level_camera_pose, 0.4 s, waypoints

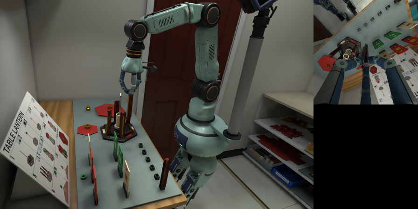R -76 308 803, -1 100 -1, -67 -2 -74, 8, tips 0 -12 146, 11 7 145, -11 7 145. Base. Camera 626, 5 40 91, 99 -13 0
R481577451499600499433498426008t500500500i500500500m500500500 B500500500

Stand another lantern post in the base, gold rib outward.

R466570468499600500407499462000t500517490i481487486m520486485
